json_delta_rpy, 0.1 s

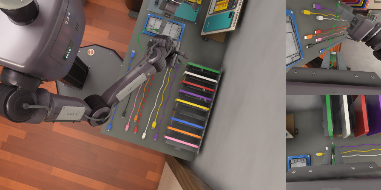R 487 140 106, 42 0 -91, 1 -100 0, 7. L 371 241 161, -13 -81 -57, 1 -58 82, 16. Base. Camera 429 -171 1334, -4 10 -99, 95 31 0

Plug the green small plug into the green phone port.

{"right": {"position": {"x": 2.4, "y": 0.5, "z": 0.1}, "grip": 0.00}, "left": {"grip": 0.00}}
